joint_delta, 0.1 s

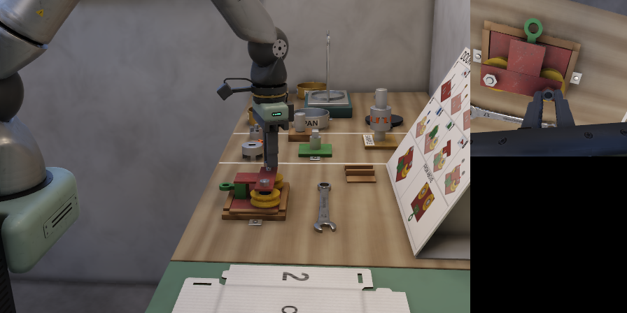R joints 72 36 15 108 -14 38 -157, 283 -433 77, 0 0 -100, 95 31 0, 16. Torso joints 525. Camera -811 -531 459, 94 14 -32, 14 -99 -4

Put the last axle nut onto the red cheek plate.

R476498468502529494600484
